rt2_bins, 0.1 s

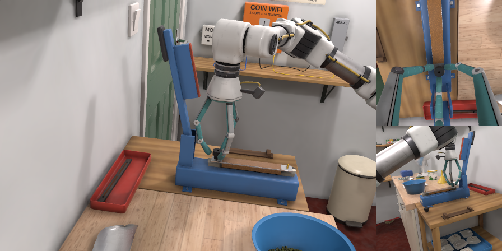R 591 175 96, 0 0 -100, 42 91 0, 29, tips 0 -21 199, 18 11 199, -18 10 199. Camera 439 1080 545, 23 -89 -39, -96 -28 8

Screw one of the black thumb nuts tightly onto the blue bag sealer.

0 128 128 128 128 128 169 213 128 128 128 128 128 128 128 128 128
